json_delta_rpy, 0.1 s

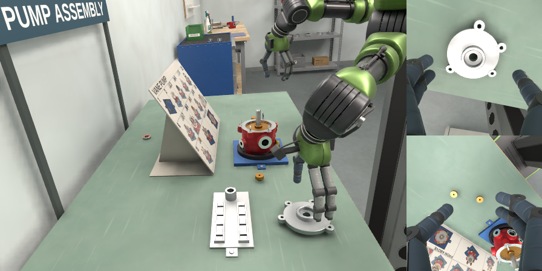R 285 -203 1037, 0 0 -100, -80 59 0, 60, tips 0 -39 145, 12 38 146, -12 38 147. L 236 375 922, 0 -1 -100, 29 -96 1, 112, tips 0 65 145, 12 -64 146, -12 -64 147. Base. Camera 328 933 1319, 20 -89 -41, -98 -18 -9

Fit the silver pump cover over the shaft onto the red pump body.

{"right": {"grip": 0.48}, "left": {"position": {"x": 1.4, "y": 0.1, "z": -10.0}, "rotation": {"roll": 0.1, "pitch": 0.0, "yaw": 0.5}}}
